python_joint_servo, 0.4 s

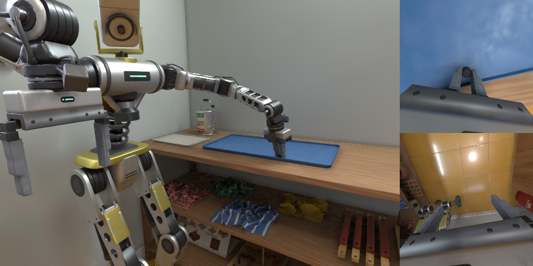R joints -16 117 8 107 112 -74 19, 377 -413 212, 0 0 -100, 0 -100 0, 110. L joints 73 58 -92 80 -111 71 89, 499 416 20, 12 21 -97, 87 -49 0, 21. Torso joints 414. Base. Camera 723 -593 332, -52 83 -20, 85 52 -4
right.servo_j([-0.283, 2.036, 0.137, 1.862, 1.962, -1.292, 0.334])
right.gripper.move(0.110)
left.servo_j([1.269, 1.010, -1.611, 1.405, -1.942, 1.241, 1.562])
left.gripper.move(0.021)
torso.move(0.414)
base.move(0.000, 0.000, 0.000)

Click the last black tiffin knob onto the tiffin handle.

left.servo_j([1.309, 1.035, -1.591, 1.444, -1.928, 1.299, 1.555])
left.gripper.move(0.000)
